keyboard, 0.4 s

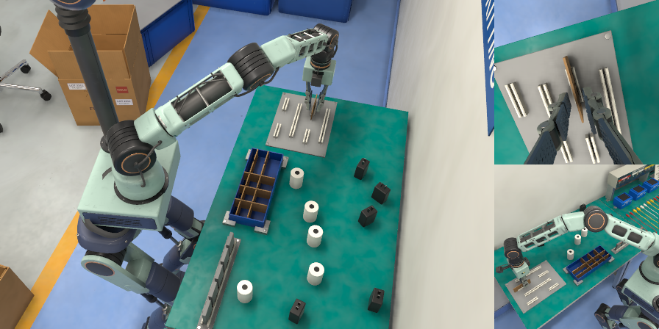R 225 1151 1169, 0 100 1, 96 0 -27, 22. Base. Camera 2000, 0 79 62, 100 0 0

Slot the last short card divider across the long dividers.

> f1 x22
